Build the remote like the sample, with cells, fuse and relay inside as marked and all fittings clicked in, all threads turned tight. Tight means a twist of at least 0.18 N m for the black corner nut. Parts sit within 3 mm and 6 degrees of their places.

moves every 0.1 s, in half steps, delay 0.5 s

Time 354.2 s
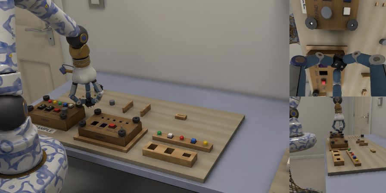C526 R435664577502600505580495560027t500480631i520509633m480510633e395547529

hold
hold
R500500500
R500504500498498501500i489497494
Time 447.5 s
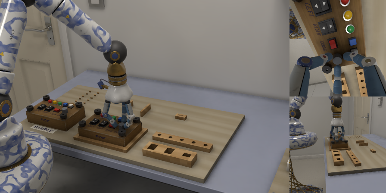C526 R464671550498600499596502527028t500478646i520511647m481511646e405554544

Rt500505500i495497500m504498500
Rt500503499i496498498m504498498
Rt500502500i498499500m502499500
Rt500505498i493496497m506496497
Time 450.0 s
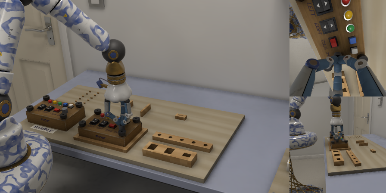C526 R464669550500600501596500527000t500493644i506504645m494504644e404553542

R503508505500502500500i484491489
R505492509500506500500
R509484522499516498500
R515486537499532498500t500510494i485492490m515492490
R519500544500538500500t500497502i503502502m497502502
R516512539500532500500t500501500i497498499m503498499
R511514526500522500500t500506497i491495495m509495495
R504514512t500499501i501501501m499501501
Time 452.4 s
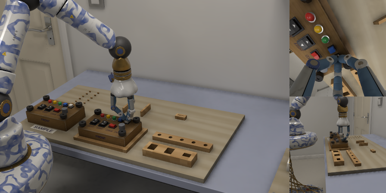C526 R469670561500600500600500501003t500490647i508505647m491505647e405559550

R498500501
hold
R500502500500502500500
R496508500500508500500
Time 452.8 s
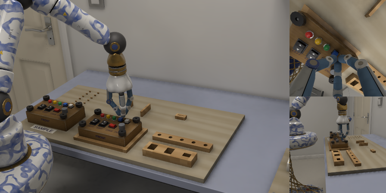C526 R464668563500600500593500462004t500490646i508505647m491505647e399558553

R496514502500510500500
R498518501
R500520500
R498520501
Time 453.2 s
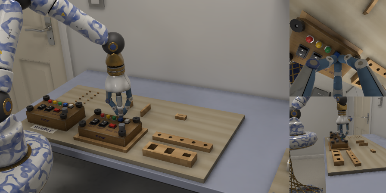C526 R464668563500600500590500456003t500490646i508505647m492505647e397559554

R498524501
Rm498501501
Ri501502502m498502502
Rt500501500i500501501m500501501
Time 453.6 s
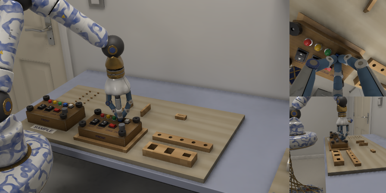C526 R463671563500600500587500451002t500490646i508504646m492505646e398560555

Rt500505498i495498498m505498498
R498514501t500509496i490495495m510495495
R498492501t500511495i488494493m512493493
R492476493t500509495m511494493
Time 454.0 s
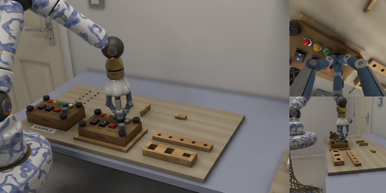C526 R463671563501600500587499452001t500490646i507503645m493503645e398560555

R479476473t500498501i502502502m498502502
R470490457
R472508460
R479518473
R491524487
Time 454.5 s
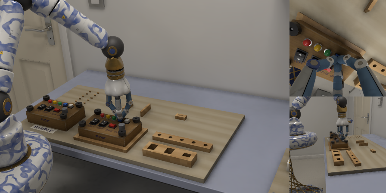C526 R463671564500600500588500452000t500492646i506503645m494503645e398560555

R498528496
R500528500
R498532501m499501501
hold
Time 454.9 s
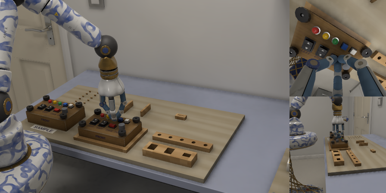C526 R458669556500600500588500452002t500490647i508504647m492505647e395555549

R503502501500500500500t500497502
Ri501502502m498502502
Rt500497502m498502502
Ri502502502
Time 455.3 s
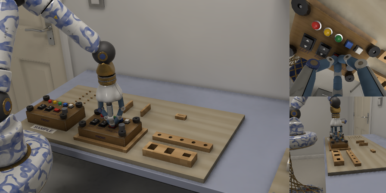C526 R457672554501600500587499452000t500492645i508504646m493504646e396555550

Rm498503502
Ri502503502
R500504500
R495490503m497504502
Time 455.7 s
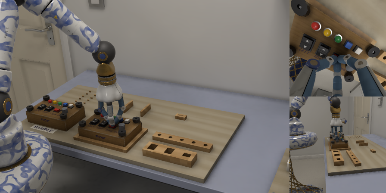C526 R457672555501600501588499452001t500491646i508504646m492503646e396555549

R486476507
R470480516499500503500i501500500m499501500
R458494522t500501499i499499499m501499499
R466512520m502498499
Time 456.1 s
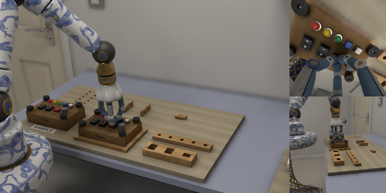C526 R457672555501600501587499452001t500491646i507504646m492503646e396555549

R481522510
R493526504
R498524501
R498528501i501500501
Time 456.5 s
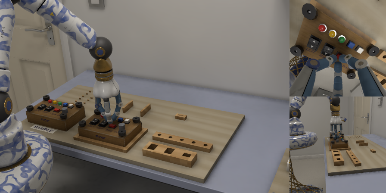C526 R453668556500600501587500452006t500489648i509506648m490507648e392553547

R498534501m498501501
Ri501500501m499500501
R504502503500500500500t500503499i496497498m504497498
Rt500508497i491494495m510494495
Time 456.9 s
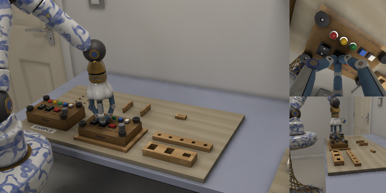C526 R448672559500600500587500451001t500490646i507505646m493504646e390553548

Rt500510495i487492492m514492492
Rm513493492
Rt500509495
R500502500t500508496i490494494m511494493
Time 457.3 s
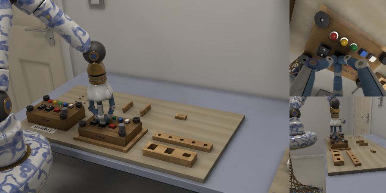C526 R448672559500600501587500451000t500491645i506504645m494504645e391553548

R496486502t500507497i491495495m509495494
R490470503t500506497i492496495m508496495
R474474511498500501500t500498501i502502501m498502501
R461492521
R465510519i502501501m498501501
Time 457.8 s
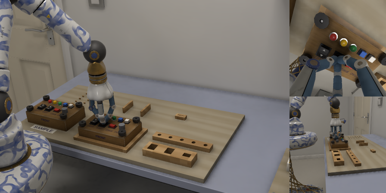C526 R448672560500600501587501451000t500492645i506503645m494503645e391553548

R476522510
R489526506
R496526502
R500524500
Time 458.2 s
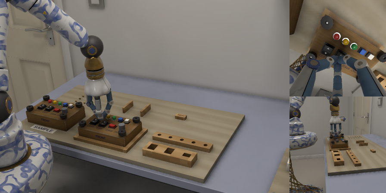C526 R445668561500600501587500451000t500492646i506504645m494503645e387551545

R500530500
R500530500t500504499i497498499m504498499
R500530500497500499500t500508497i491494495m509495495
Rt500514493i483490489m517490489
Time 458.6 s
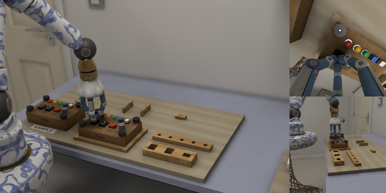C526 R440672564500600500587500451002t500490646i508504646m492504646e385552546

Rt500517491i480488485m520488485
Rt500517490i479487484m521487484
R504530498
R505532497
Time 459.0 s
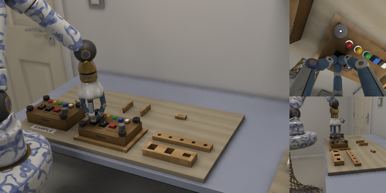C526 R440672564500600501587501451000t500491645i507504644m494504644e386552547

hold
R504502503500500500500
hold
hold
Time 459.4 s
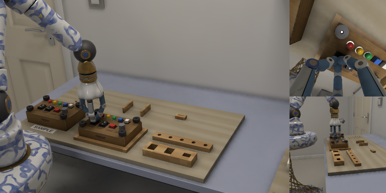C526 R439673564499600501587501451000t500493643i505503644m495503644e385552547

hold
hold
R503486501t500516491i480489485
R506470506498498501500t500515491m520489485
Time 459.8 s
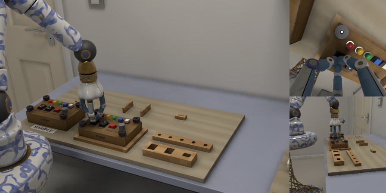C526 R439672564499600501587501451000t500493644i505503644m495503644e385552547

R516474521499494498500t500515491i481489486m519489486
R526492536499490498500t500514492i483490487m518490487
R529506537499488498500t500513493i484491489m517491489
R525512530499490498500t500512493m516491489
